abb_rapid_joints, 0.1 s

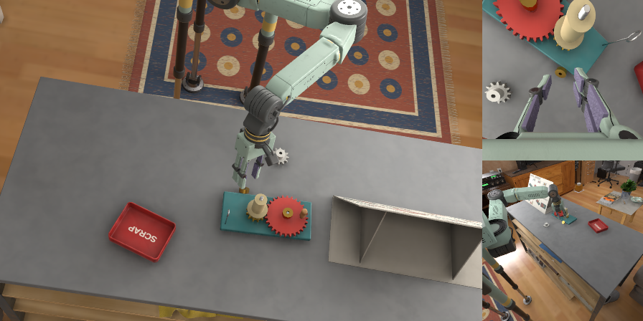R joints -80 102 86 110 87 78 -77, 712 197 79, 25 5 -97, 69 -70 15, 40. Torso joints 618. Base. Camera 1463 173 1461, -50 0 -87, -23 96 13
MoveAbsJ [-79.8,102.0,86.3,110.1,87.3,78.1,-77.2], vmax, fine, tool0;
g_MoveTo 39.9;
Set_torso [617.7];
Set_base [0.0,0.0,0.0];

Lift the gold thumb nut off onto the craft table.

MoveAbsJ [-82.3,100.6,87.0,114.1,91.9,74.4,-63.8], vmax, fine, tool0;
Set_base [-0.1,-0.1,0.0];
